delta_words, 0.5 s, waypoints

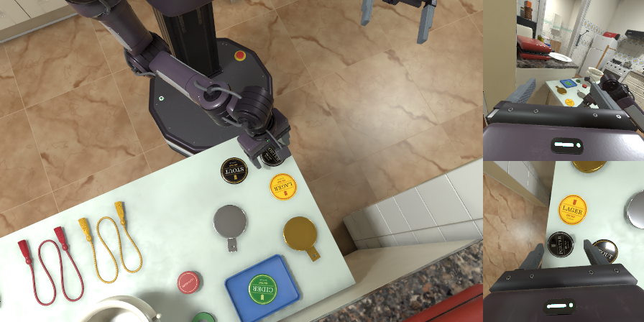R 68 896 253, 23 96 -16, -77 8 -63, 80. L 292 655 435, -23 7 -97, -96 -20 21, 110. Camera 1713, 0 97 25, 100 0 0

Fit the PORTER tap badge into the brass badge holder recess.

R right 3 down 11 away 16 tipnear 4 ccw 19 tipleft 2 L right 0 tipaway 0
